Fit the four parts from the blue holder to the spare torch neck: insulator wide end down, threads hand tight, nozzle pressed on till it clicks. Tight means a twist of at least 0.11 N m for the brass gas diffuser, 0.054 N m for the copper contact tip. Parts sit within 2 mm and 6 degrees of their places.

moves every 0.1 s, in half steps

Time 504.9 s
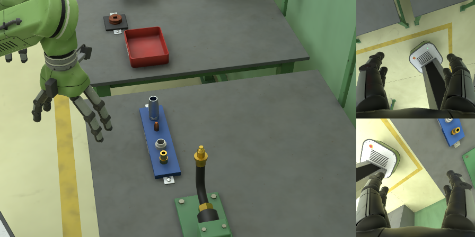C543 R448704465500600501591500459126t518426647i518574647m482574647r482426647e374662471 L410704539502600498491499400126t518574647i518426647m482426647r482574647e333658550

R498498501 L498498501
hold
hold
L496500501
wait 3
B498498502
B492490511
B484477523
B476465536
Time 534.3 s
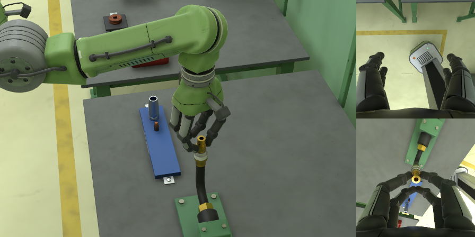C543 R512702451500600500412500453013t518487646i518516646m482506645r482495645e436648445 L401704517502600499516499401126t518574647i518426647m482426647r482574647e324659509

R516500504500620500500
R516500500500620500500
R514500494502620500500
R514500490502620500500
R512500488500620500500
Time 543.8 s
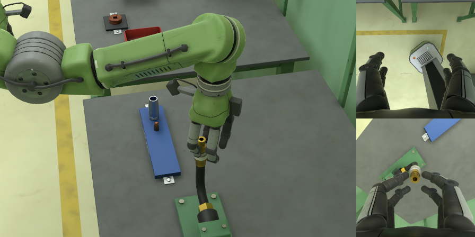C543 R519702445500600500530500595025t518480646i518521646m482520646r482480646e442652443 L401704517502600499516499401126t518574647i518426647m482426647r482574647e324659509

R496500518502382498500
R492496518500382498500
R488496516500380500500
R486498514500380500500
R484498512500382498500
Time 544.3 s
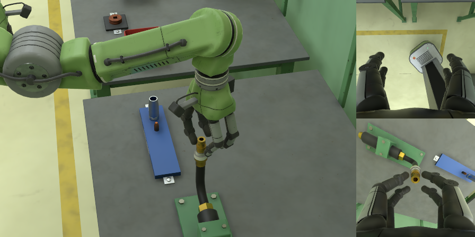C543 R517702449500600501430499572025t518480646i518520646m482520646r482480646e441650444 L401704517502600499516499401126t518574647i518426647m482426647r482574647e324659509

R480498510500382498500
R480496506500382500500
R478498502500382500500
R478498498500382500500
R480498494500382500500
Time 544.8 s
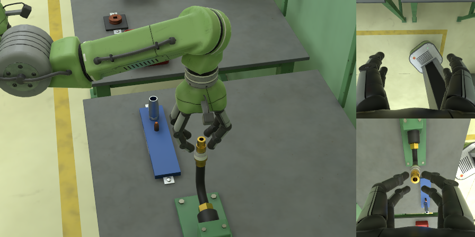C543 R513702451500600500404500474025t518480646i518520646m482520646r482480646e436651445 L401704517502600499516499401126t518574647i518426647m482426647r482574647e324659509

R482496490500380500500
R484498486500380500500
R486498484500380500500
R490498484500382500500
R494498482502382500500t500502500i500497500m500498500r500502500
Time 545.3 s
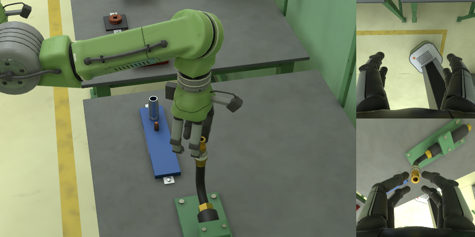C543 R510702447500600500478500403025t518480646i518520646m482520646r482480646e433648443 L401704517502600499516499401126t518574647i518426647m482426647r482574647e324659509

R498498482502382500500t500504500i500495500m500495500r500505500
R500496482500390498500
R500496490500428498500t500504500i500495500m500495500r500505500
Rt500504500i500495500m500495500r500505500
Rt500504500i500499500m500495500r500505500
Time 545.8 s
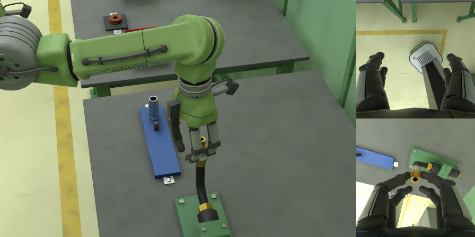C543 R510702444500600501550501413015t518484646i518516647m482514646r482486646e433644442 L401704517502600499516499401126t518574647i518426647m482426647r482574647e324659509

Rt500499500m500495500r500505500
Ri500500499m500495500r500505500
Rm500495500r500505500
R498498500500502500500m500495500r500505500
R496498502500510500500m500497500r500503500
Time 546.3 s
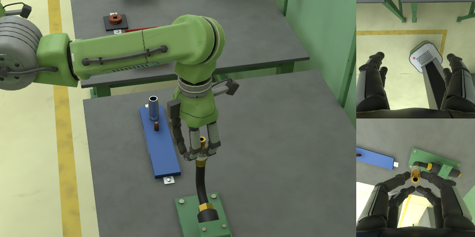C543 R510702444500600501549501413017t518483646i518516647m482508647r482492647e433644442 L401704517502600499516499401126t518574647i518426647m482426647r482574647e324659509

R494498504500524500500t500505499i500493498m500495497r500505497
R494496506500544500500t500509497i500487495m500489494r500511494
R494496510500564500500t500511496i500483493m500485492r500515492
R496498514500590500500
R496498518500610500500t500511496i500483494
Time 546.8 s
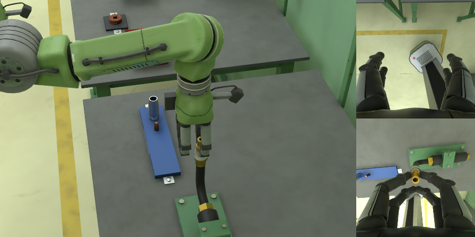C543 R510703446500600501503501400013t518486646i518515646m482506645r482495645e433647443 L401704517502600499516499401126t518574647i518426647m482426647r482574647e324659509

R500496518500618500500m500486493r500514493
R504496516500620500500i500483493
R508498514500620500500
R510498512500620500500
R514498510500622500500
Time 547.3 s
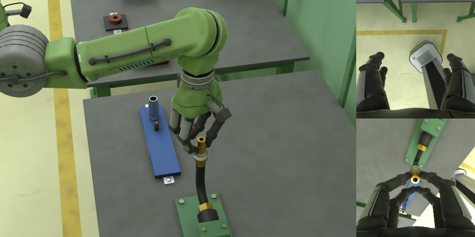C543 R512703450500600501414500449013t518485646i518514646m482506645r482495645e435651445 L401704517502600499516499401126t518574647i518426647m482426647r482574647e324659509

R516498506500622500500
R516498500500620500500
R514498496500620500500
R514498492500622500500
R512498490500622500500
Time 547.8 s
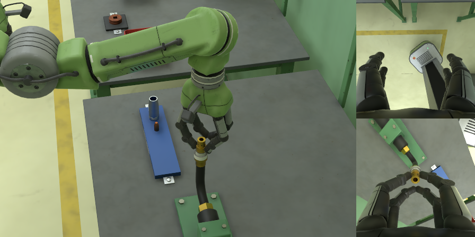C543 R516703450500600501410499544013t518485646i518514646m482506645r482495645e440651445 L401704517502600499516499401126t518574647i518426647m482426647r482574647e324659509

R510498486500622500500
R506498484500620500500
R502498482500620500500
R498498482500622500500
R494498482500622500500
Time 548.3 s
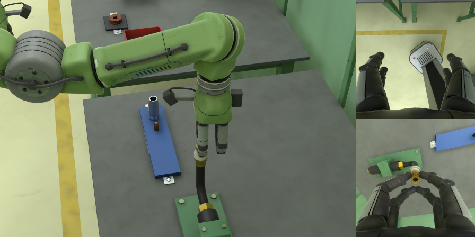C543 R519703446500600501508499600013t518485646i518514646m482506645r482495645e442652443 L401704517502600499516499401126t518574647i518426647m482426647r482574647e324659509

R490498482500622500500
R486498484500620502500
R484498486500620502500
R482498490500622500500
R478496494498622500500
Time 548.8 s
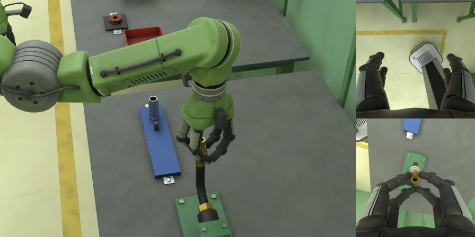C543 R516703442500600501592500538013t518485646i518514646m482506645r482495645e440657441 L401704517502600499516499401126t518574647i518426647m482426647r482574647e324659509

R478496498500620500500
R480498502500612500500t501508497i500488495m500489495r500511495
R486496502500572500500t500503499i500496499m500496499r500504499
Rt500499500i500501500m500501500r500499500
R496498500500502500500i500501500m500501500r500499500
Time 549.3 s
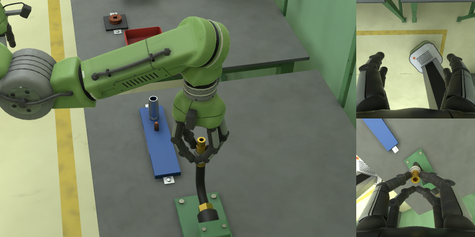C543 R513703442500600500593500464015t518485647i518515647m482506646r482494646e438660441 L401704517502600499516499401126t518574647i518426647m482426647r482574647e324659509

R498498500500490500500t500498500i500501500m500502500r500498500
R504498498500452500500t500498500i500502500m500502500r500498500
R510498498500412500500t500494500i500505500m500507500r500493500
R514496500500392500500t500495500i500506500m500511500r500489500
R514496502500390500500t500498500i500503500m500511501r500489501
